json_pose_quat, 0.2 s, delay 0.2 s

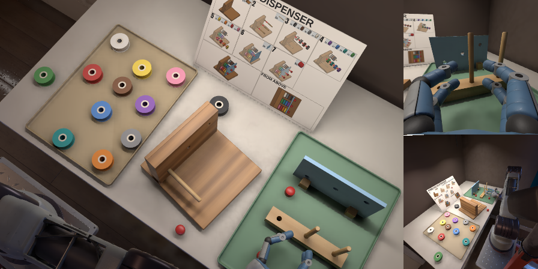R 640 -571 81, 97 -25 1, -25 -97 0, 43, tips 18 -29 146, 18 29 147, -18 29 147, -18 -30 146. Base. Camera 413 -458 1124, 30 22 -93, 56 -83 -1
{"arm": {"position": [0.640, -0.571, 0.081], "rotation": [0.090, 0.700, -0.089, 0.703], "gripper": 0.043, "thumb": [0.018, -0.029, 0.146], "index": [0.018, 0.029, 0.147], "middle": [-0.018, 0.029, 0.147], "ring": [-0.018, -0.030, 0.146]}, "base": [0.000, 0.000, 0.000]}

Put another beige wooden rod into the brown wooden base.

{"arm": {"position": [0.664, -0.579, 0.078], "gripper": 0.027, "thumb": [0.018, -0.022, 0.146], "index": [0.018, 0.019, 0.147], "middle": [-0.018, 0.019, 0.147], "ring": [-0.018, -0.021, 0.146]}}
